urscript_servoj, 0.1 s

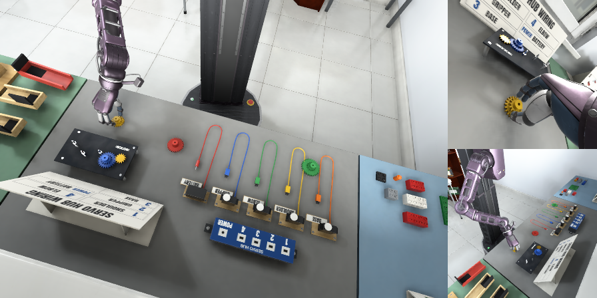R joints -9 50 -11 99 15 -55 58, 404 -390 25, 0 0 -100, 87 -50 0, 28, tips 13 19 105, 20 60 106, 5 59 106, -8 34 55, -17 33 50. Torso joints 709. Base. Camera 818 -86 705, -42 8 -90, -1 100 9
servoj([-0.1618, 0.8740, -0.2000, 1.7349, 0.2624, -0.9553, 1.0076])
rq_move(166)
set_thumb([0.013, 0.019, 0.105])
set_index([0.020, 0.060, 0.106])
set_middle([0.005, 0.059, 0.106])
set_ring([-0.008, 0.034, 0.055])
set_little([-0.017, 0.033, 0.050])
set_torso([0.709])
set_base([0.000, 0.000, 0.0000])

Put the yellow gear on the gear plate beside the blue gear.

servoj([-0.1622, 0.8742, -0.1997, 1.7358, 0.2621, -0.9558, 1.0079])
rq_move(192)
set_thumb([0.013, 0.022, 0.104])
set_index([0.019, 0.057, 0.105])
set_middle([0.005, 0.057, 0.105])
set_ring([-0.008, 0.034, 0.056])
set_little([-0.018, 0.033, 0.049])
set_base([0.000, 0.000, -0.0001])
